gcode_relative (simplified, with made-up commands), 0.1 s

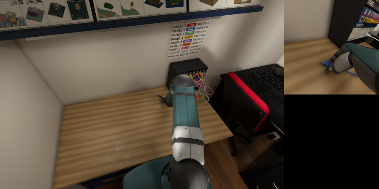R 676 -212 815, 38 27 -89, 60 -80 0, 1, tips 15 34 125, 16 57 127, 7 44 68. Base. Head -15 49. Camera 15 153 1725, 64 -17 -75, -26 -97 0

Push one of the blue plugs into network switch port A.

G91 G1 X-1.6 Y4.4 Z0.1 A2.9 B-4.6 C-3.0 S0.6
